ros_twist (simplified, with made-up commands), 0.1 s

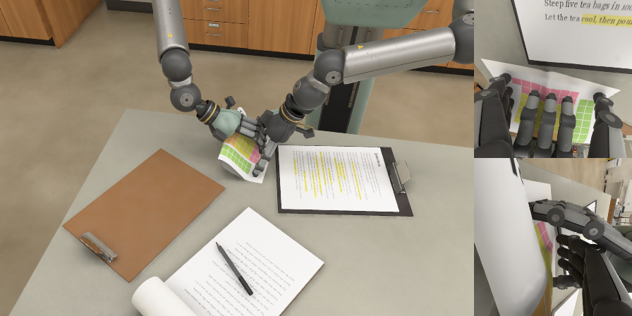R 468 -260 25, -1 78 -62, 0 62 78, 12, tips 0 -15 144, 23 14 147, 0 15 147, -23 14 146. L 471 -256 21, -3 -47 -88, 99 9 -8, 126, tips 0 77 144, 23 -74 146, 0 -74 147, -23 -74 147. Camera 1222 -184 781, -68 -12 -73, -17 99 0

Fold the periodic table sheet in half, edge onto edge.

right_twist: {linear: {x: -0.007, y: -0.012, z: 0.000}, angular: {x: 0.00, y: 0.00, z: 0.00}}
right_gripper: {position: 0.017}
right_thumb: {thumb_x: 0.000, thumb_y: -0.021, thumb_z: 0.001}
right_index: {index_x: 0.000, index_y: 0.000, index_z: 0.000}
right_middle: {middle_x: 0.000, middle_y: 0.023, middle_z: -0.002}
right_ring: {ring_x: 0.000, ring_y: 0.022, ring_z: 0.001}
left_twist: {linear: {x: 0.000, y: 0.000, z: 0.000}, angular: {x: 0.00, y: 0.00, z: 0.00}}
left_gripper: {position: 0.126}
left_thumb: {thumb_x: 0.000, thumb_y: 0.000, thumb_z: 0.000}
left_index: {index_x: 0.000, index_y: 0.000, index_z: 0.000}
left_middle: {middle_x: 0.000, middle_y: 0.000, middle_z: 0.000}
left_ring: {ring_x: 0.000, ring_y: 0.000, ring_z: 0.000}
